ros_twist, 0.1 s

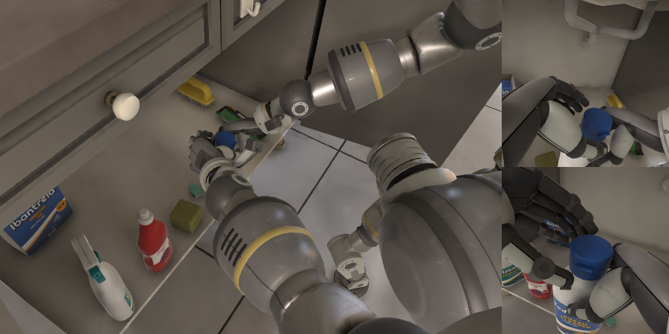R 479 -326 273, 37 40 -84, 74 -67 0, 39, tips 12 14 105, 17 65 105, 3 66 106, -11 66 102, -23 61 92. L 486 -316 339, -50 -65 -57, -76 65 -8, 53, tips 13 -7 105, 18 -72 105, 3 -73 105, -10 -72 102, -23 -73 92. Camera 560 159 869, -17 -60 -78, -97 22 5

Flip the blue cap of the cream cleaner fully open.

right_twist: {linear: {x: 0.000, y: 0.000, z: 0.000}, angular: {x: 0.00, y: 0.00, z: 0.00}}
right_gripper: {position: 0.024}
right_thumb: {thumb_x: 0.000, thumb_y: 0.000, thumb_z: 0.000}
right_index: {index_x: 0.000, index_y: 0.000, index_z: 0.000}
right_middle: {middle_x: 0.000, middle_y: 0.000, middle_z: 0.000}
right_ring: {ring_x: 0.000, ring_y: 0.000, ring_z: 0.000}
right_little: {little_x: 0.000, little_y: 0.000, little_z: 0.000}
left_twist: {linear: {x: -0.040, y: -0.034, z: -0.020}, angular: {x: 0.00, y: 0.00, z: 0.00}}
left_gripper: {position: 0.053}
left_thumb: {thumb_x: 0.000, thumb_y: 0.000, thumb_z: 0.000}
left_index: {index_x: 0.000, index_y: 0.000, index_z: 0.000}
left_middle: {middle_x: 0.000, middle_y: 0.000, middle_z: 0.000}
left_ring: {ring_x: 0.000, ring_y: 0.000, ring_z: 0.000}
left_little: {little_x: 0.000, little_y: 0.000, little_z: 0.000}
